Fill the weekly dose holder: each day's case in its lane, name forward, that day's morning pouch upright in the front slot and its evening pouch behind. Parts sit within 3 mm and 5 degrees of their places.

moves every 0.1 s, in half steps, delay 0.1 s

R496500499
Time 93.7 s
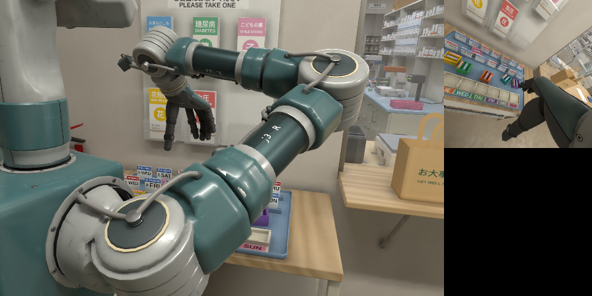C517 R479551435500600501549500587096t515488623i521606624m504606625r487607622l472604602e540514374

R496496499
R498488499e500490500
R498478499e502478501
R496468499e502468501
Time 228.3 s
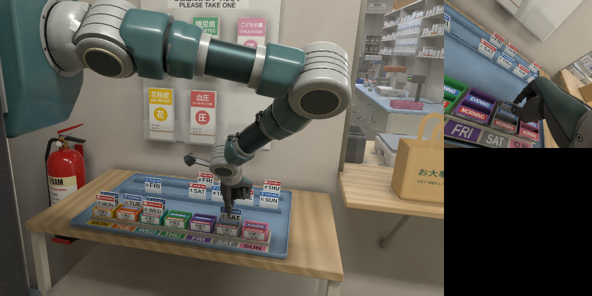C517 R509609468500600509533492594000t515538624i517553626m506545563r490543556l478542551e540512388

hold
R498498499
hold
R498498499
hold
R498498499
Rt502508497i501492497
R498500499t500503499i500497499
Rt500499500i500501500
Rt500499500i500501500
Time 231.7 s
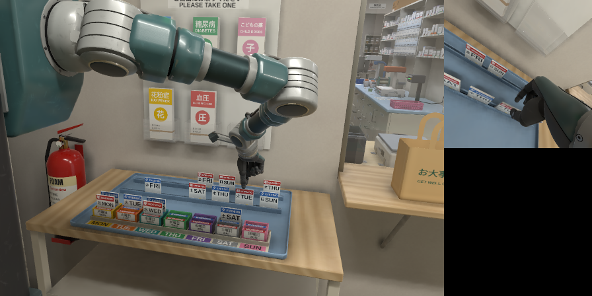C517 R522607510499600502531499595007t515531624i516563626m507543574r490540566l479540559e534519415

R496524499t501506499i501493498m500500499r500500499
R498518499t500504500i500495500m499500500r500500501
Rt500504501r500500501
Ri500498501m500500501r500500501
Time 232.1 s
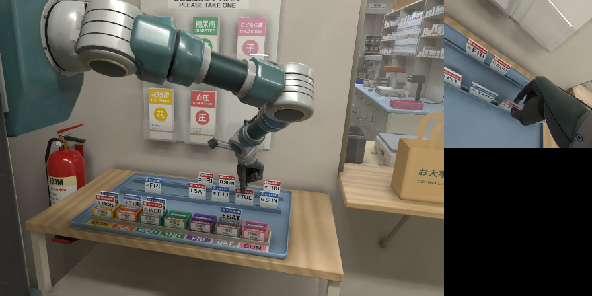C517 R522612510499600502531499595000t516535624i516557625m506543574r490540566l479540559e533521416

Rt500504500i501495500
Rt500506500i501494500r500500499
Rt499506500i500496500
Rt500505498i500495498m500500499
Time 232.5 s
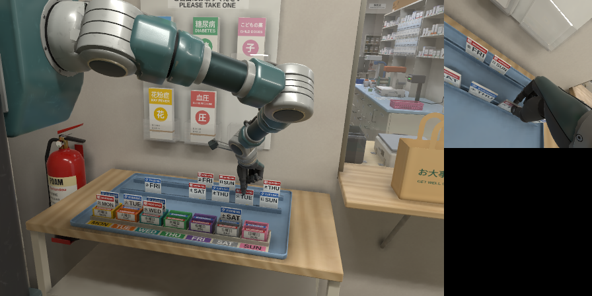C517 R522612510499600502531499595000t515538625i516555626m506543574r490540566l479540559e533521416

Rt501508496i502491496m500500497r500500498l500500498
Rt502513495i502488495r500500497
Rt502515495i502491496m500500497r500500497l501500497
R496482499t501514495i501493496m500500497r500500497
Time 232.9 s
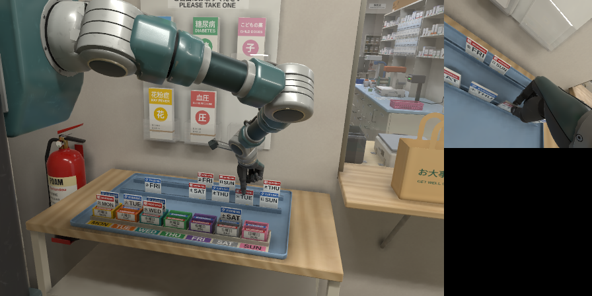C517 R522612510499600502531499595000t515536625i517550625m506543572r490540564l479540557e533521416

R494450498i501494497m500500497r500500497l501501498
R494422498t501515495i501492496m500500497r500500497l500500498
R491410495
R476414489499500497500t502511496i502488495m500500497r500501497l500500498
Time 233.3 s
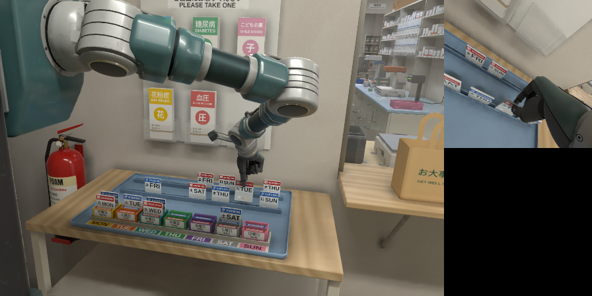C517 R521600510499600502531498595000t515539624i516554626m506543568r490540560l479540554e536515412

R451424482
R422438475498500495500m500500497r500501498l500501498e506478496
R396454465498500495500
R379468459498500493500i502489496m500501498r500501498
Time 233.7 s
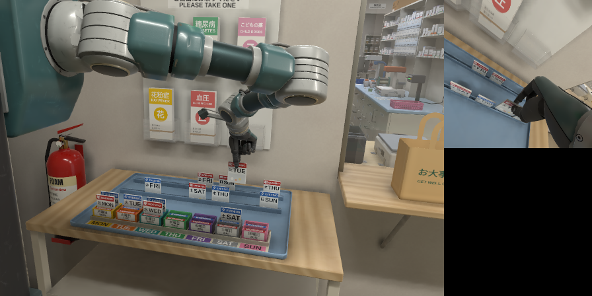C517 R509585505502600501531498595000t515539624i516554625m506544565r490541558l478541552e537511411

R373478457498500493500
R371486456498500493500m500501499r499501499l500501499
R369494456498500493500e469528565
R369498456498500493500e461530577
